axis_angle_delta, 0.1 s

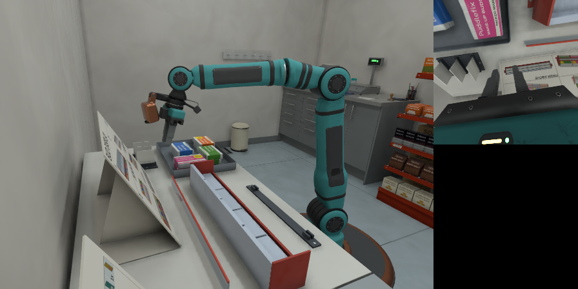R 631 -406 150, 24 -6 -97, 26 97 0, 30. Base. Camera 1144 365 455, -67 -67 -33, -72 70 3

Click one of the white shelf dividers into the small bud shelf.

position: 0.9 -6.3 -1.7; rotation: -0.26 -0.65 -0.71 4.2
base: 0.0 0.0 0.0
